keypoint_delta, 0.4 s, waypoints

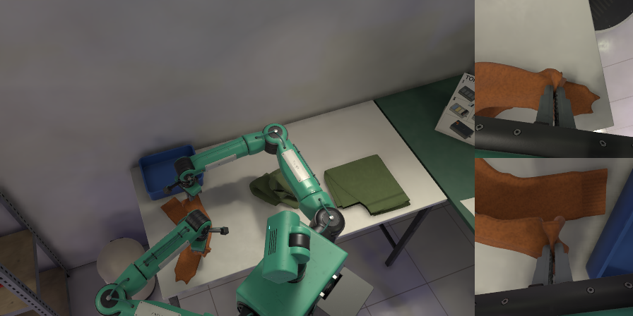R -209 1543 940, 0 100 1, -72 0 69, 4. L -147 1544 711, 0 100 0, -17 0 -98, 4. Base. Camera 1650, -1 80 60, 100 1 0

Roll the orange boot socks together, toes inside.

R488504496503500497497500503 L486506494499500496501500504
